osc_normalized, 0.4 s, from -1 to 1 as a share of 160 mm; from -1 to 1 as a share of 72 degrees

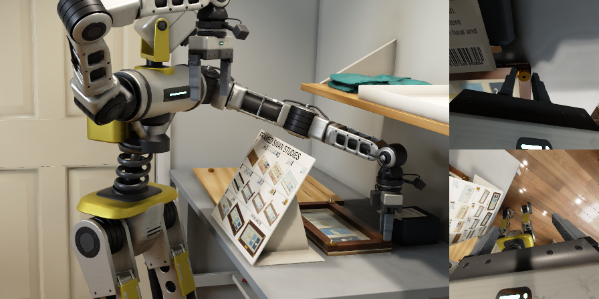R 303 -157 435, 0 0 -100, 0 -100 0, 110. L 590 274 48, 0 0 -100, 48 -88 0, 31. Base. Camera 1039 -1373 600, -49 85 -20, 86 50 3

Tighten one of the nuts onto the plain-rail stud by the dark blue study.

[0.000, 0.000, 0.000, 0.000, 0.000, 0.000, -1.00, 0.000, 0.000, 0.000, -0.001, 0.000, 0.625, 0.43, 0.000, 0.000, 0.000]
